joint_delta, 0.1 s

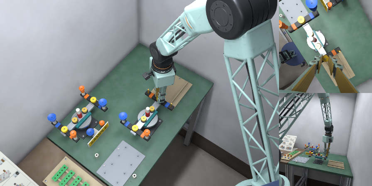R joints 20 31 120 0 29 109, 627 -217 136, 0 0 -100, 78 -63 0, 27. Torso joints 150. Base. Camera 240 432 1312, 34 -43 -84, -80 -60 -1

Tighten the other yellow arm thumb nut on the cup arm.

R500499499500502505510 B500500500
